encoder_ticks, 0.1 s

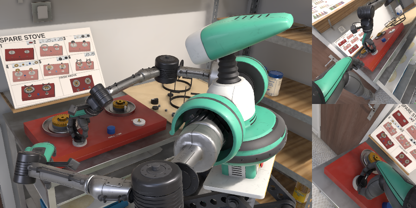R joints 104 -8 -93 72 55 -89 96, 548 162 91, 1 3 -100, 97 -24 1, 31, tips 15 23 124, 24 69 125, 6 70 125, -10 43 56, -22 42 51. L joints 55 99 -53 99 155 -53 -81, 478 382 120, 23 -32 -92, -52 76 -39, 90, tips 15 6 125, 21 -99 126, 4 -99 125, -12 -100 122, -28 -99 104. Torso joints 179. Base. Camera -115 938 729, 38 -81 -44, -89 -44 5
3228,1956,993,2867,2676,1032,3135,31,15,23,124,24,69,125,6,70,125,-10,43,56,-22,42,51,2675,3172,1441,3175,3815,1448,1128,90,15,6,125,21,-99,126,4,-99,125,-12,-100,122,-28,-99,104,179,0,0,2048

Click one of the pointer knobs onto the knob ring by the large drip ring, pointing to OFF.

3226,1956,991,2870,2673,1033,3139,17,18,43,119,23,58,122,6,61,122,-10,42,56,-21,42,51,2675,3172,1441,3175,3816,1448,1128,90,15,6,125,21,-100,126,4,-99,125,-12,-100,122,-28,-100,105,179,0,0,2048
